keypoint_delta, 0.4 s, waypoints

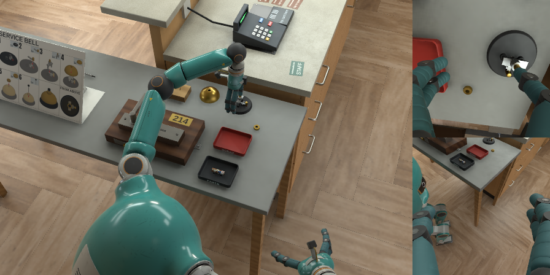R 199 1249 598, -19 56 81, 95 -11 30, 126, tips 0 -75 146, 12 74 147, -12 74 147. L 48 1438 1308, -2 100 -9, 38 9 92, 91, tips 0 55 146, 12 -53 147, -12 -53 146. Base. Camera 1520, -4 79 62, 100 5 0

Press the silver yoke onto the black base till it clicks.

R500500501 L501498502500502500496498492t500500499i500500500m500500500 B500500500
